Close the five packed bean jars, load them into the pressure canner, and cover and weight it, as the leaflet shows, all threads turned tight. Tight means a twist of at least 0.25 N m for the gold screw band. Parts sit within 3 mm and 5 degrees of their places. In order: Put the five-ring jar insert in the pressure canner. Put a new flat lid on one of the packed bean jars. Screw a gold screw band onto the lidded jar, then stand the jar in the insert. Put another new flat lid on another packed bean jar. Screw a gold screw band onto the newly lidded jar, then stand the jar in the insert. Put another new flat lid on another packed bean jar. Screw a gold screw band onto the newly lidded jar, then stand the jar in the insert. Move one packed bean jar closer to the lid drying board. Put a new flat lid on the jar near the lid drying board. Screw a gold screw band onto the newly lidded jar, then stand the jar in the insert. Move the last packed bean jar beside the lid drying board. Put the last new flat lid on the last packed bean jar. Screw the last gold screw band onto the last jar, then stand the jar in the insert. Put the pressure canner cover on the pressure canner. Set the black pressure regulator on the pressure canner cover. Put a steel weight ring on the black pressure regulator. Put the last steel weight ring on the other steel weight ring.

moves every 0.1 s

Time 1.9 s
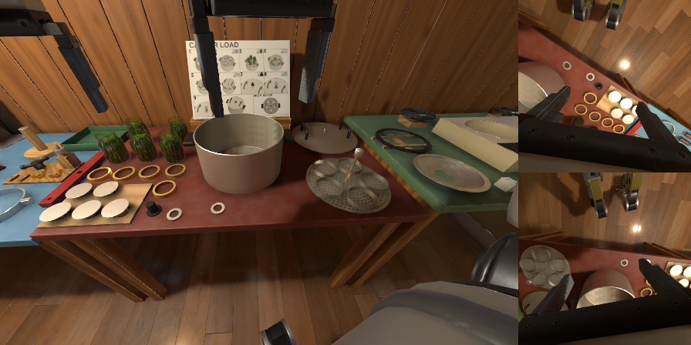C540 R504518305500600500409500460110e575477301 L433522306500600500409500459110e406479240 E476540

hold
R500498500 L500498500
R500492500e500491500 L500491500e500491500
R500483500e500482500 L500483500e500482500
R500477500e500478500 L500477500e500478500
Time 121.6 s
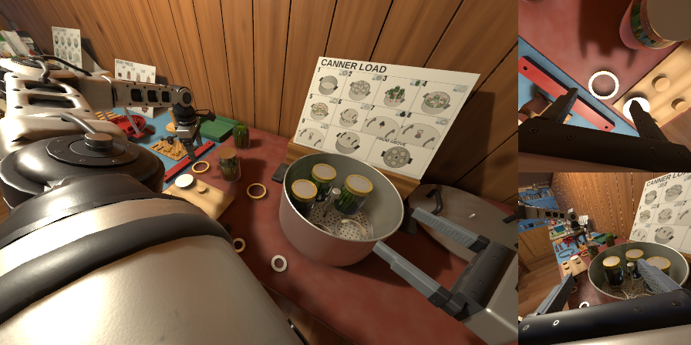C544 R560565286449518584585500552106e607558170 L440608387500600499504499400087e414526325 E549545

L498522500501493500500
L500509500
hold
hold
L500500500
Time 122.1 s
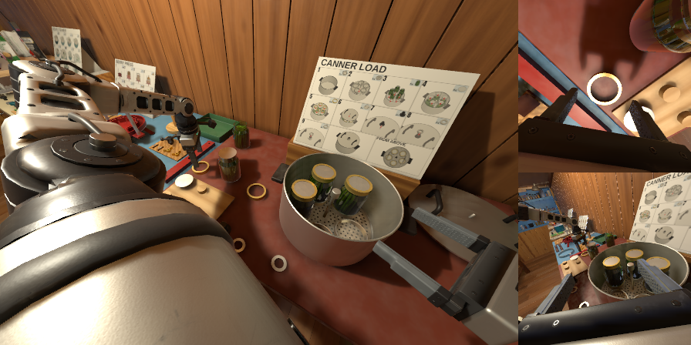C544 R560565286449518584585500552106e607558170 L440613387500600500510500401087e415527326 E549545

L500502500
L499512500500501501500
L499523500499503501500
L499526500
L499523500500501500500
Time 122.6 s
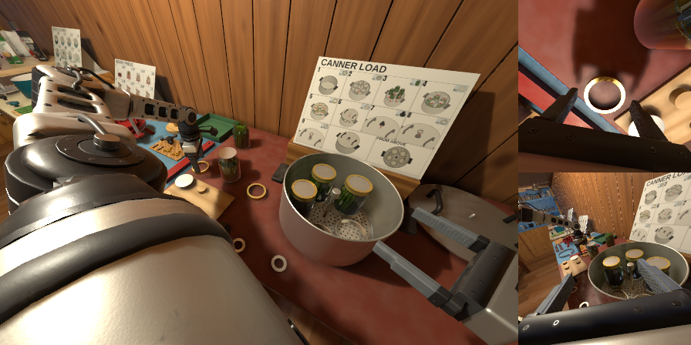C544 R560565286449518584585500552106e606558170 L439621387500600499507499400087e418529329 E549545

L500518500
L500513500
L500507500
hold
hold
hold
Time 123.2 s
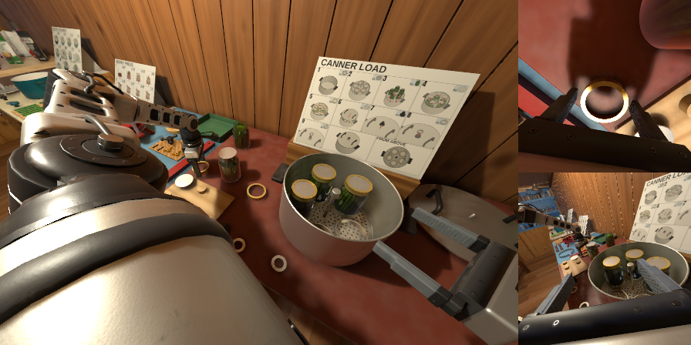C544 R560565286449518584585500552106e607558170 L439627387500600500507500400087e420531331 E549545

L500499500500500500460
L500499500500500500460
L500500500500500500460
L500500500500500500490
L500500500500500500490
L500500500500500500490
L500493500
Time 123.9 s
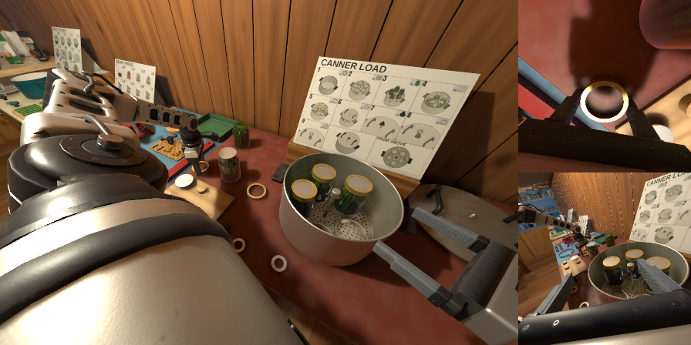C544 R560565286449518584585500552106e606558170 L439627387500600500507500400072e420531331 E549545

L500481500
L502466499500499500500
L505453499500497500500
L511446497500495500500e485491486
L517445494500494500500e488496488
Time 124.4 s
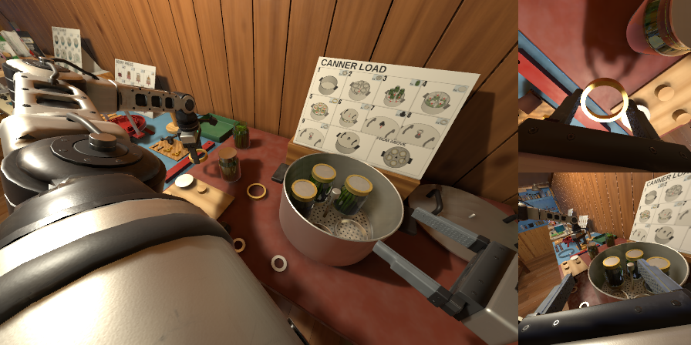C544 R560565286449518584585500552106e607558170 L441610386500600500510500401072e414526325 E549545

L527452491500494500500
L540464487499494500500
L549478485499494500500
L553490484500495500500
L546500486500496500500
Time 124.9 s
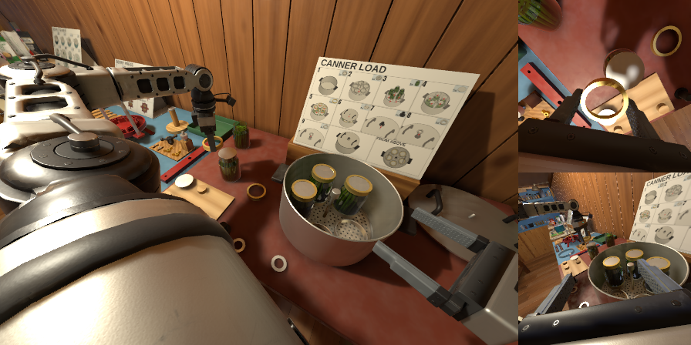C544 R560566286449518584585500552106e606558170 L463590379500600500522501402072e415527326 E549545

L533507490
L519509494
hold
hold
L500500500
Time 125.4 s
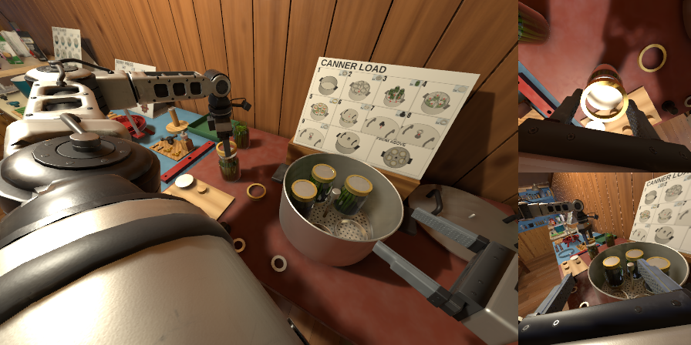C544 R560565286449518584585500552106e606558170 L473593376500600500524500403072e419528330 E549545

L500500500
L500501500
L500503500
L500505501
L500506501
L500506500
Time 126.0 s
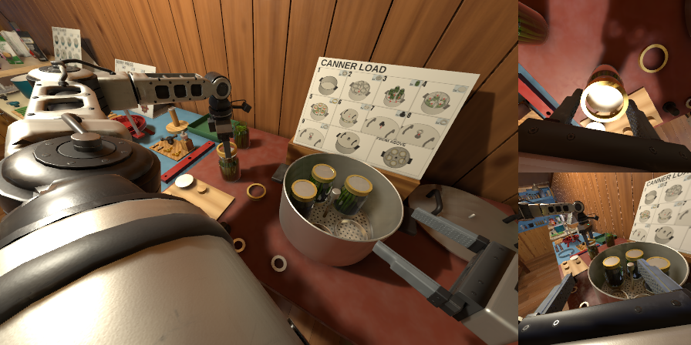C544 R560566286449518584585500552106e606558170 L473595376500600500524500403072e419528330 E549545

L500506500
L500506500
L500505500
L500505500
L500505500
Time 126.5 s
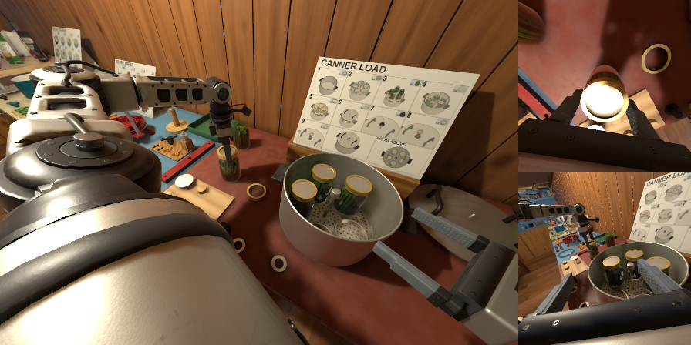C544 R560566286449518584585500552106e606558170 L473598376500600500524500403072e419529330 E549545

L500505500
hold
hold
hold
L500502500500510500500
L500501500500523500500
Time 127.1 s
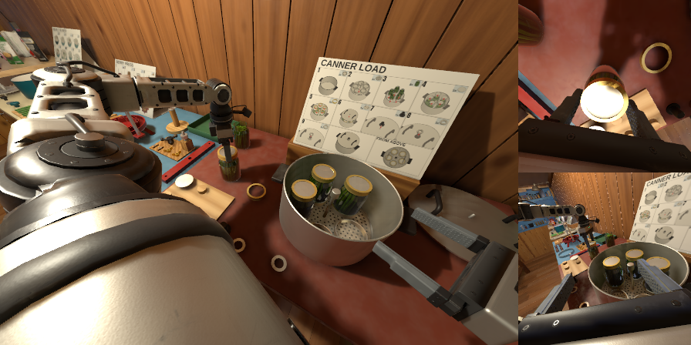C544 R560566286449518584585500552106e606558170 L473599376500600500518500402072e420529331 E549545

L500501500500536500500
L500501500500546500500
L500501500500550500500
L500501500500551500500
L500501500500551500500
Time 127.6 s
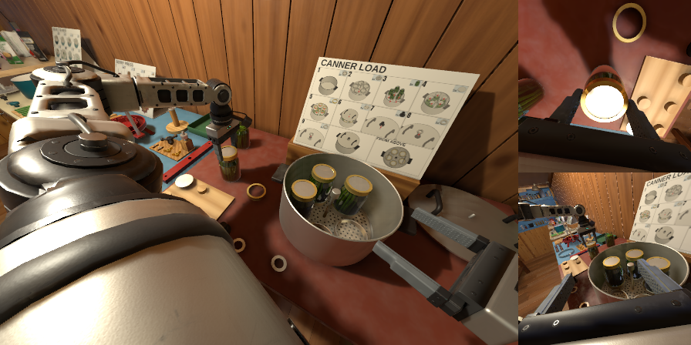C544 R560565286449518584585500552106e606558170 L473599376500600500441500420072e419529331 E549545

L500501500500551500500
L500501500500551500500
L500501501500551500500
L500501501500551500500
L500501501500551500500
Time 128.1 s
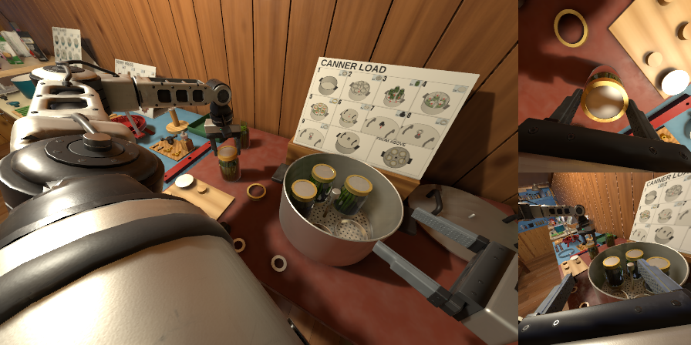C544 R560565286449518584585500552106e606558170 L473599376500600500400500502072e419529331 E549545

L500501500500551500500
L500501500500551500500
L501501500500552500500
L501501500500551500500
L501501500500551500500
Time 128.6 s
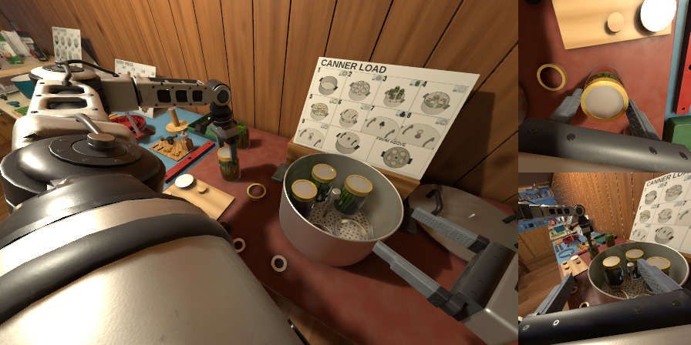C544 R560565286449518584585500552106e607558170 L473599376500600500444500583072e419528330 E549545

L500501500500551500500
L500501500500551500500
L500501500500551501500
L500501500500551500500
L500501500500551500500
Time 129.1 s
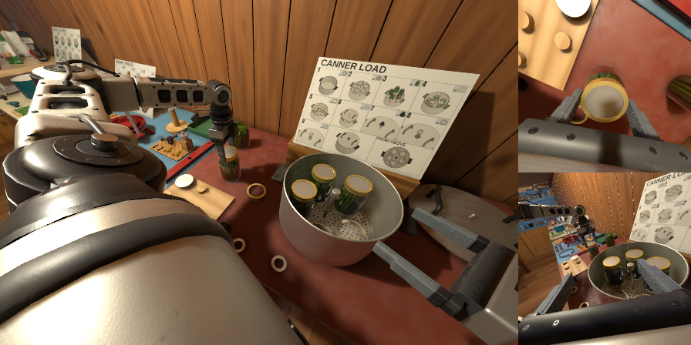C544 R560565286449518584585500552106e606558170 L473599376500600500526500596072e420528331 E549545

L500501500500551500500
L500501500500551500500
L500501500500551500500
L500501499500551500500
L500501499500551500500
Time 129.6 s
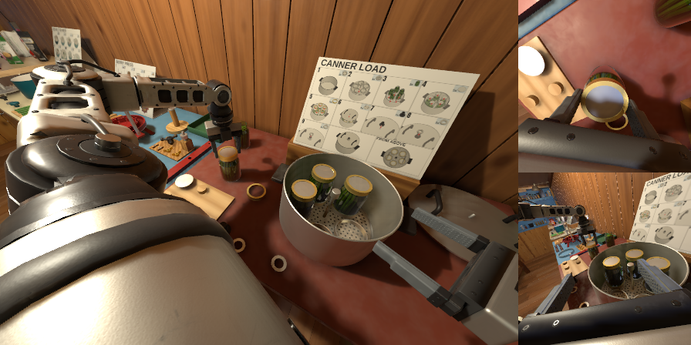C544 R560566286449518584585500552106e606558170 L473599377500600500597500525072e420528331 E549545

L500501499500552500500
L499501500500551500500
L499501500500547500500
L499501500500530500500
hold
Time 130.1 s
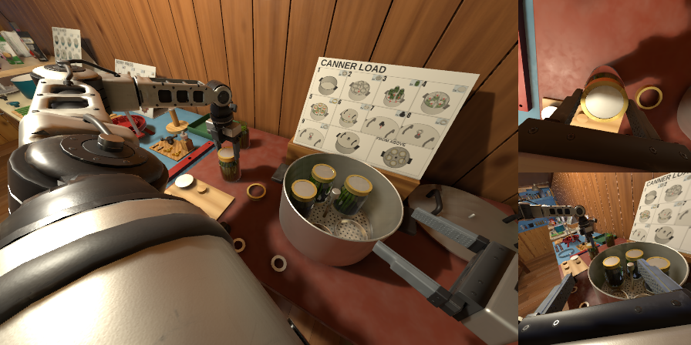C544 R560566286449518584585500552106e606558170 L473600376500600500584500446072e420528331 E549545

L499501501500502500500
hold
hold
L500488500
L501473499501498500500
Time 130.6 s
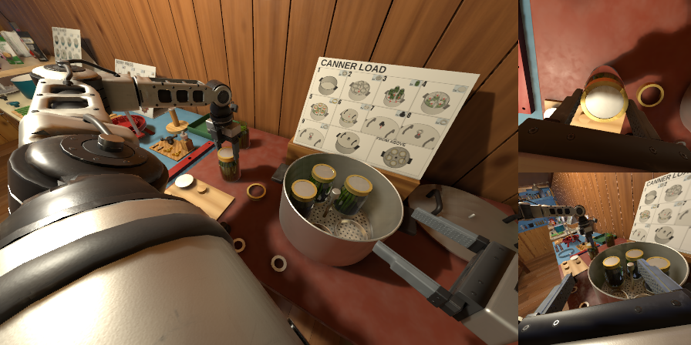C544 R560566286449518584585500552106e606558170 L473600376500600499583500444072e419528331 E549545

L505456498501496499500
L508448494500494500500
L512445490500492500500
L516448486501491499500
L521453481501490499500
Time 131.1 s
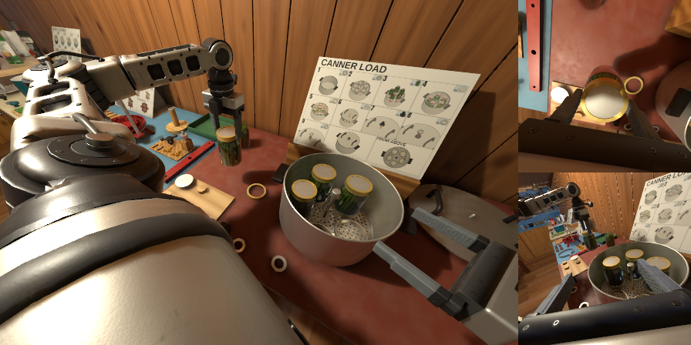C544 R560565286449518584585500552106e607558170 L478573372500600500589500454072e419527330 E549545

L525458477500489500500
L530465473500488500500
L533472469500488499500
L536478466500488499500
L537483465500487500500e531504518
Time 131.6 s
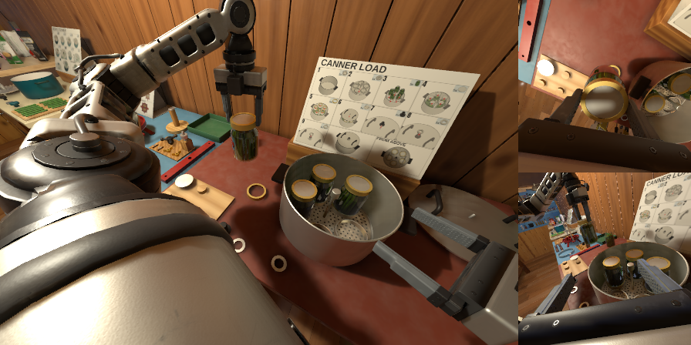C544 R560565286449518584585500552106e607558170 L494556357500600500597500475072e431531338 E549545

Re500499500 L538489465500487500500e531498515
L538493464500487500500e533495515
Re500501500 L539495464500487499500e534492513
Re500501500 L539497464500488499500e535486511
L539498463500488500500e537480508
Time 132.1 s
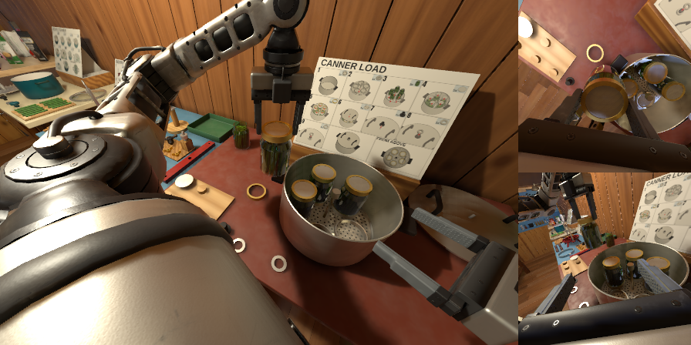C544 R560566286449518584585500552106e606558170 L514554338500600500600500499072e449527345 E549545

L539498463500488500500e539477506
L539498464500489500500e540479504
R499500501 L538499464500490500500e544479500
R494502509 L538501464500490500500e547484497
R489503518 L537500465500491499500e545489495
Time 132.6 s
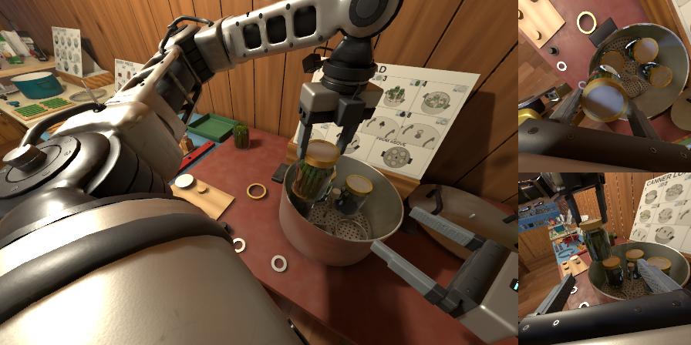C544 R559566287449518584585500552106e607558172 L535554318499600501598501519072e472517347 E549545

R482506528 L531502470499494499500
R478508535 L524504478500496500500
R477508538 L513502489500498500500
R477507537 L504499497
R480506531
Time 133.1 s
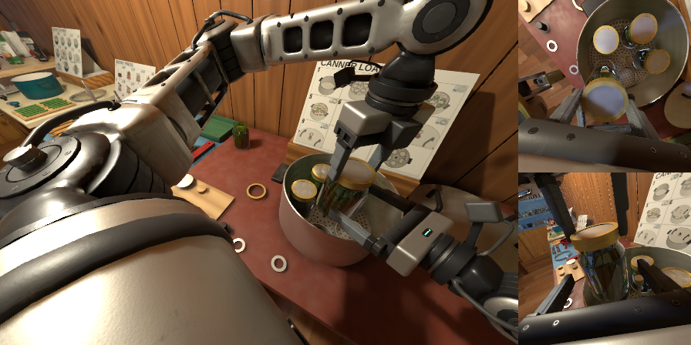C544 R547570306448518584585500553106e606564194 L546556308499600500597500526072e485516344 E549545

R486505524
R493503513
hold
hold
hold
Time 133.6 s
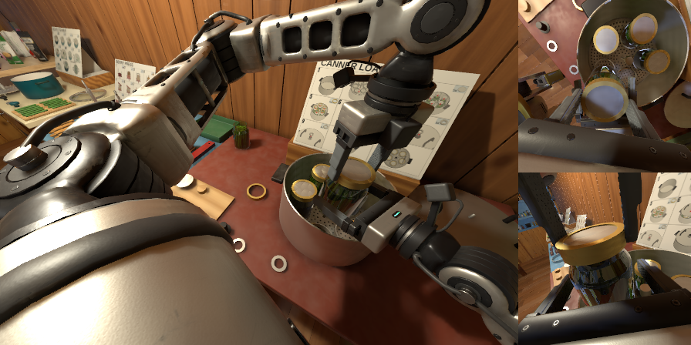C544 R543571312449518584585500552106e603569201 L546556308500600500597500525072e485516344 E549545

hold
hold
R500500500500500500464
hold
hold
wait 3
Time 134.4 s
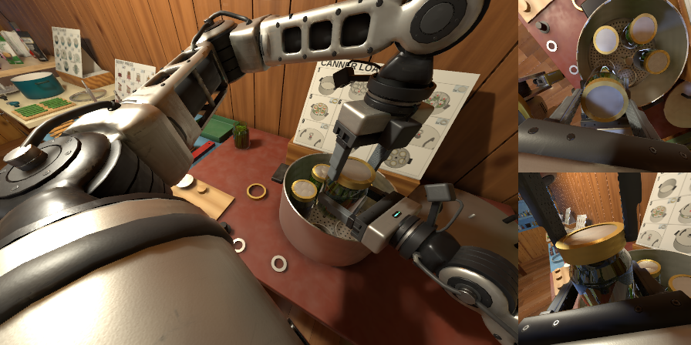C544 R543571312449518584585500552080e603569201 L546556308500600500597500526072e485516344 E549545

L500498499500509500500
L500498499500525500500
L500498499500535500500
L500498500500537500500e501502500
L500498500500536500500
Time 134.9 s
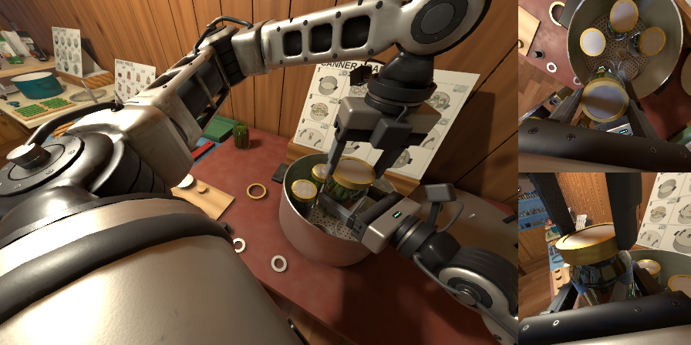C544 R543571312449518584585500552080e603569201 L546556308500600501599500488072e486517345 E549545

L500498500500533500500
L500498500500529500500
L500498499500525500500e500499500
L499498499500517499500e497495500
L499497499500508499500
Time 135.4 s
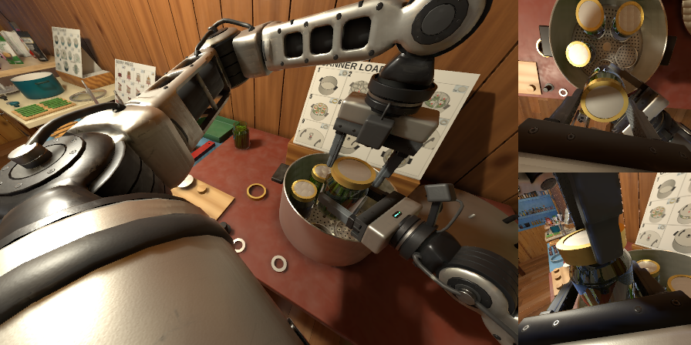C544 R544571312449518584586499552080e602570201 L546556308500600501578501437072e486518345 E549545

hold
hold
L500498499499504500500
L499498499499507500500
L499498499500506500500
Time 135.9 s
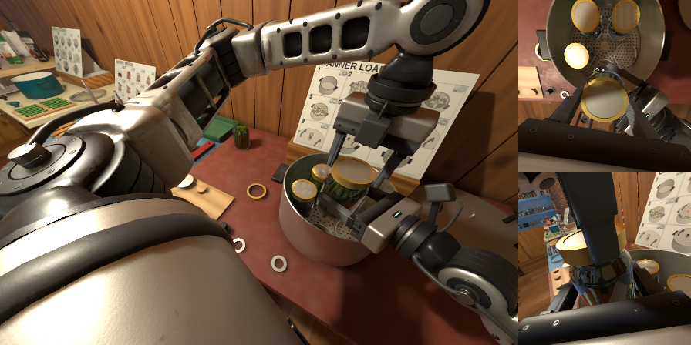C544 R544571312450518585586500551080e602570201 L546556308500600500574500433072e486518345 E549545

hold
hold
L500498500500506500500
L500498500500511500500
L499498500500508500500
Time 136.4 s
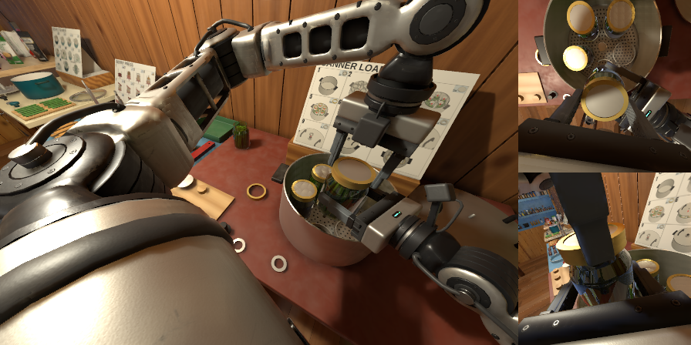C544 R544571312450518585586500551080e602570201 L546556308500600500568500427072e486518345 E549545

hold
hold
hold
R498499498501498501526
hold
hold
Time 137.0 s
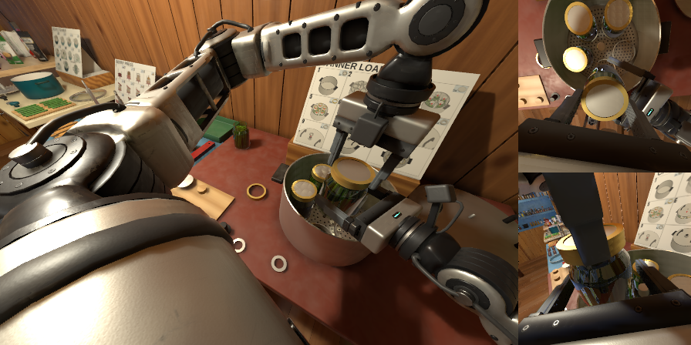C544 R544571312450518585586500551100e602570201 L546556308500600501566500425072e486518345 E549545

hold
R503498493 L500497500500500500500
R511496480
R518493469 L501507499
R521492463 L500524498e498511502
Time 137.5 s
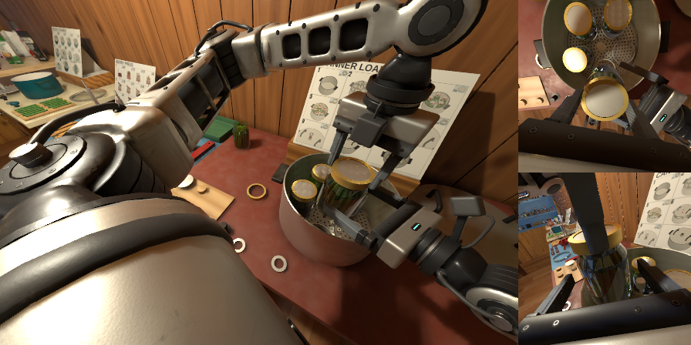C544 R548569305449517584586500552106e606565193 L546558308500600500565500424072e486519345 E549545

R523492462 L499540499e496517503
R523492462 L499548500e496521503
R520492465 L499550499e498522502
R515494471500499500500 L499550499
R509496482 L499542499
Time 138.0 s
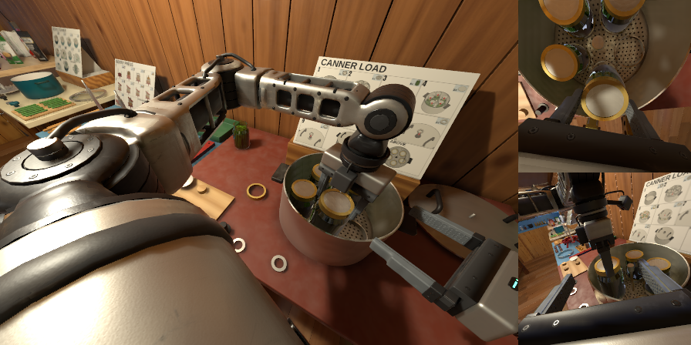C544 R560565286449517584586500552106e607557170 L546584308500600501565500424072e484531346 E549545

R504498493 L499530500
Re500497499 L500521500
L500517500
L500511499
R499500499 L500504500
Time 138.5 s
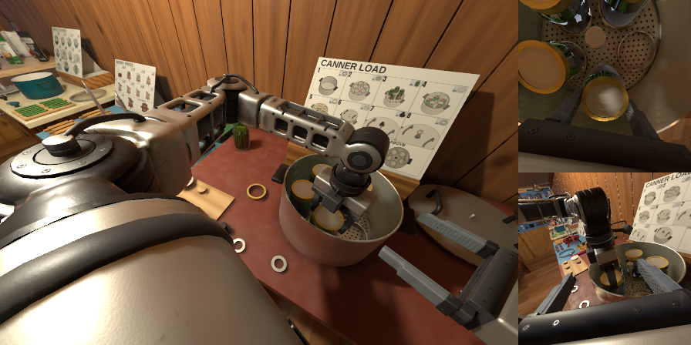C544 R561565284449517584585500552106e606557167 L545597308500600500565500424072e484537345 E549545

hold
hold
hold
L500500500500500500510
hold
hold
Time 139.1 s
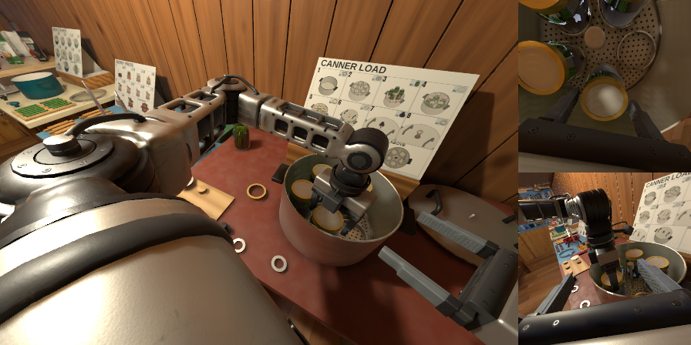C544 R561565284449517584585500552106e606557167 L546597308500600500565500424082e484538346 E549545

hold
L499493500
L498479501
L494466510500499500500
L486459524500497501500
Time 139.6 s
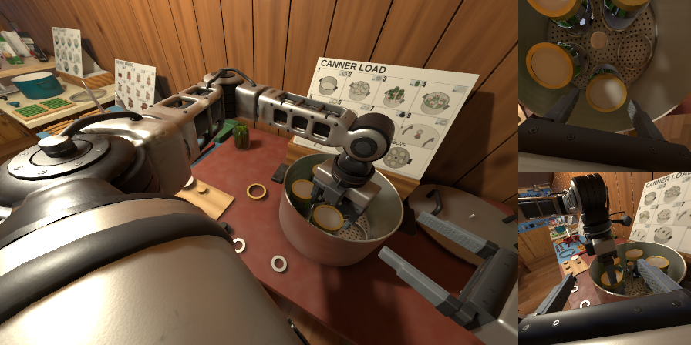C544 R561565284449517584585500552106e606557168 L544589310500600500566500425082e482534346 E549545

L478465537499488502500
L473480545497475503500
L471493547495467503500
L473499544495464503500e461499500
L476500540495464502500e467498498
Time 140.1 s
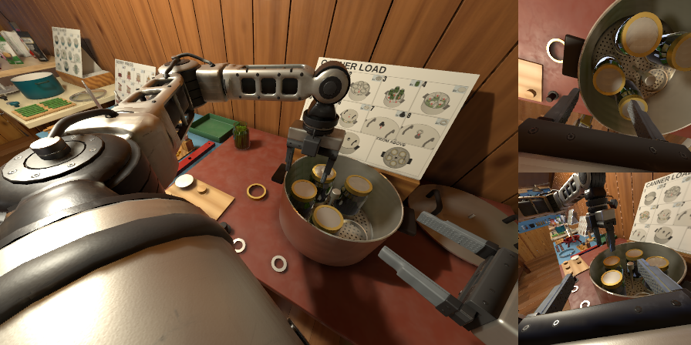C544 R561565284449517584585500552106e606557167 L531579332497600493592500461082e461530348 E549545

L479500537495464502500e471499497
L480500535494463501500e474500496
L481500533494463500500
L483500532495464499500
L484500531495464499500
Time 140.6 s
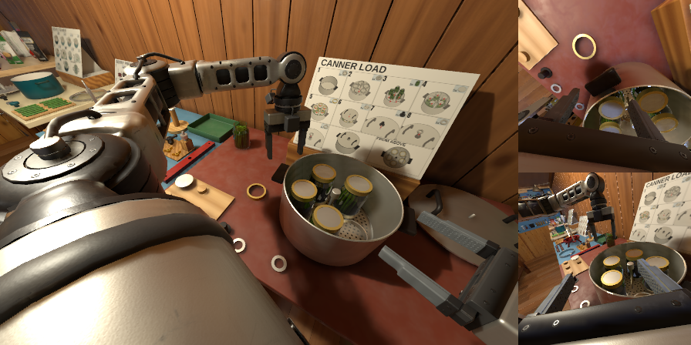C544 R561565284449517584585500552106e606557167 L521579349504598483597500523082e447530345 E549545

L484500531495464498500
L485499531496464497500
L485499531496464496500
L485500531496464495500
L485500531497464495500
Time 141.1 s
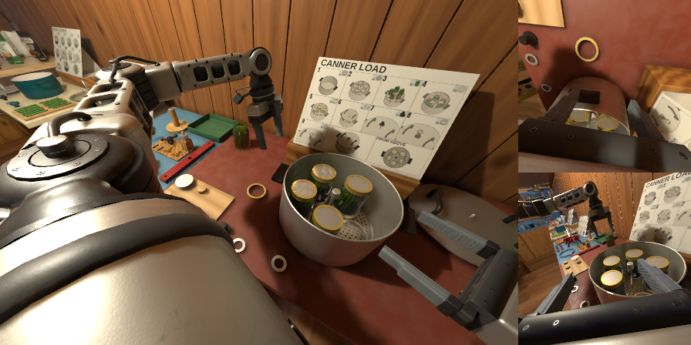C544 R561565284449517584585500552106e606557167 L512579368524596484555500583082e436530341 E549545

L485499532498464495500
L485499533499463495500
L484499534500463495500
L484500534500464494500
L483500535501464494500
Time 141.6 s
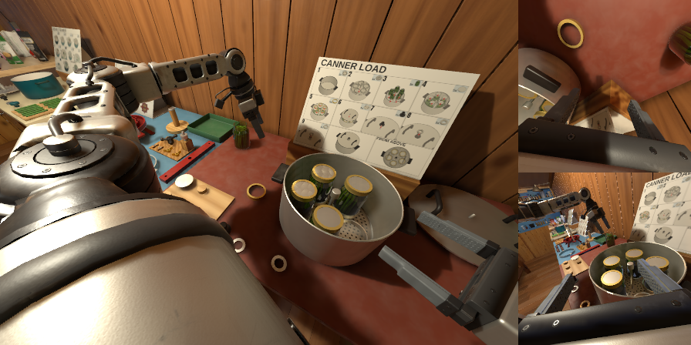C544 R561565284449517584585500552106e606557168 L503578386539592504489500599082e428530337 E549545

L482499536502464495500
L481499537503464495500
L479499538503463495500
L477499540504463495500
L476503542505463496500
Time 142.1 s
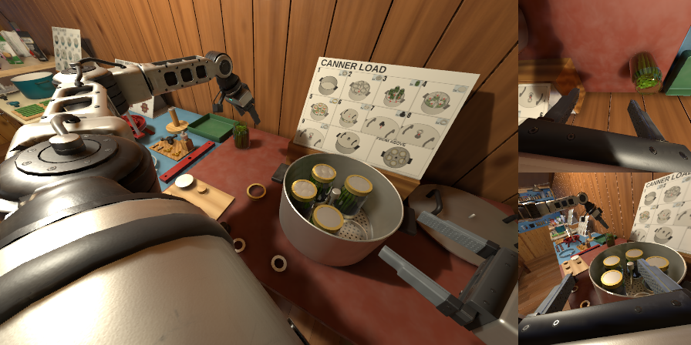C544 R561565284449517584585500552106e606557168 L492578406534587535429500570082e425530334 E549545

L474509543505463497500
L476522539505464497500
Re500500500 L479539532505466498500e517505510
L486546521504474499500
L494541509503487500500
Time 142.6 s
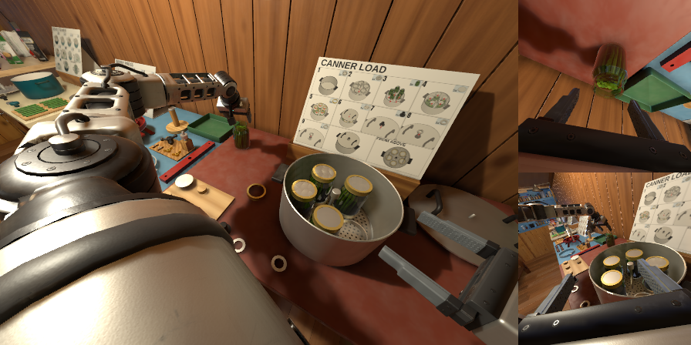C544 R561565284449517584585500552106e606557167 L481592425509582556401501515082e432532339 E549545

L498530501
R500500500 L500513499
hold
hold
hold
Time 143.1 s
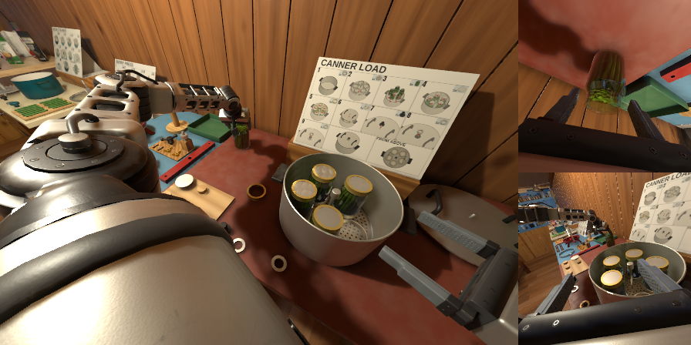C544 R561565284449517584585500552106e606557168 L480600425507582557401500512082e434534340 E549545

L500511503500500500514
L500522507
L501528512
L502526515
L502521513
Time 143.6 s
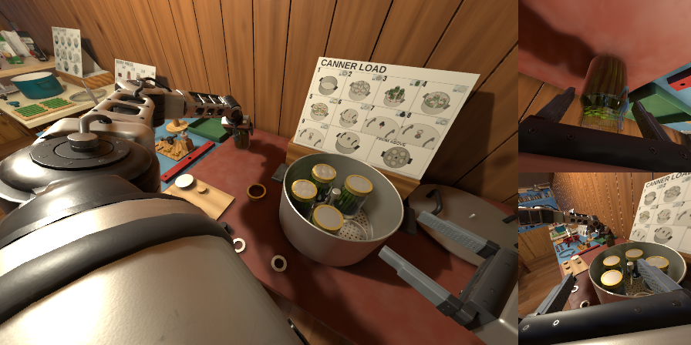C544 R561565284449517584585500552106e606557168 L481610430507582557401500512096e441539342 E549545

L501515510
L501507505
hold
hold
L500500500500500500460
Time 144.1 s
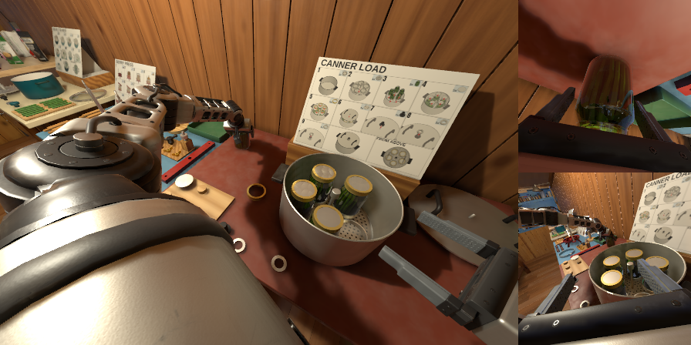C544 R561565284449517584585500552106e606557168 L481614433507582557401500512096e445541343 E549545

L500500500500500500460
L500500500500500500460
L500500500500500500490
L500500500500500500490
L500500500500500500490
L500498499
L499488494
L497478485
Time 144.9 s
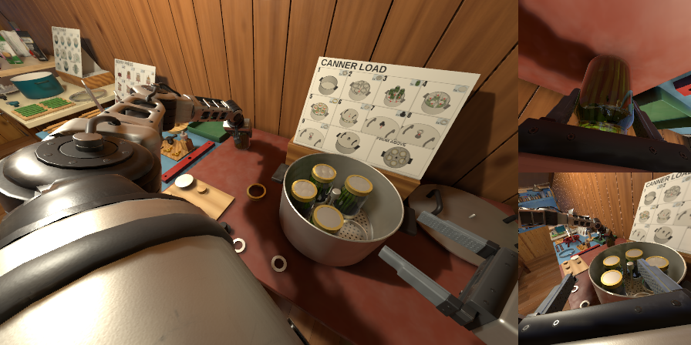C544 R561565284449517584585500552106e606557167 L481614431507582556401500512078e443540343 E549545

L494474470
L492479454
L491488447500501499500
L491496445
L491502445
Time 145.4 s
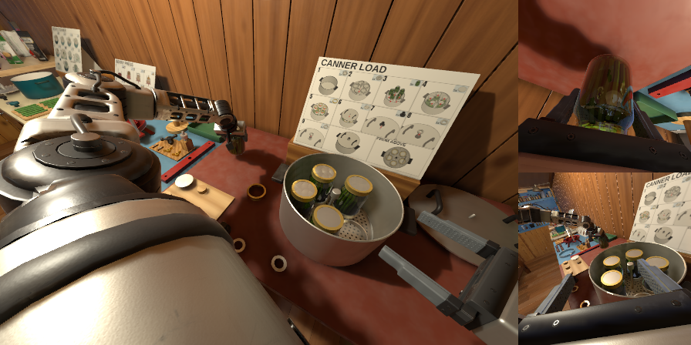C544 R561565284448517584585500552106e606557167 L477606408508582557401500513078e423532333 E549545

L491504445
L491506446
L491508447e482492483
L492509455e487496486
L494509466e492498491
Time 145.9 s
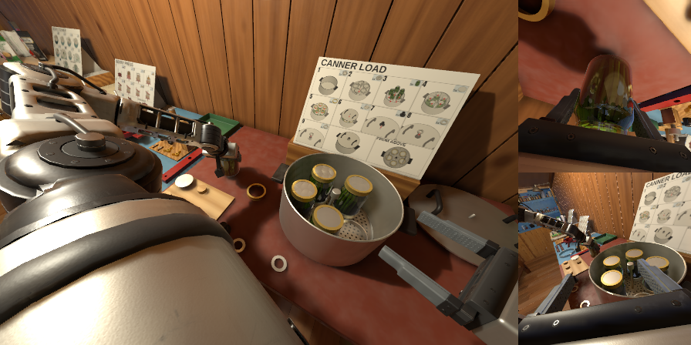C544 R561565284448517584585500552106e606557167 L472610382508582557401500513078e412527323 E549545

L496509479
L498508488
L500505494
hold
hold
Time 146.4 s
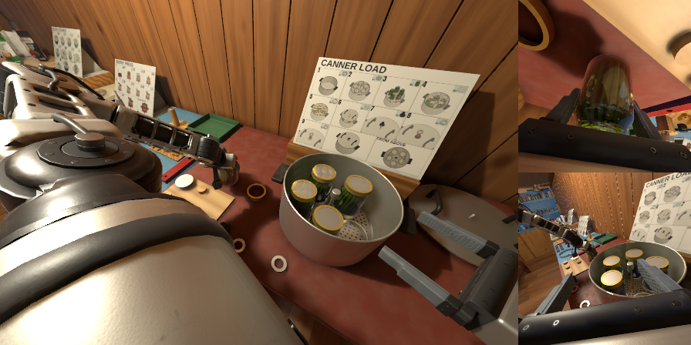C544 R561565284449517584585500552106e606557167 L471615374508582557401500513078e412527323 E549545

hold
L500500499500500500510
hold
hold
hold
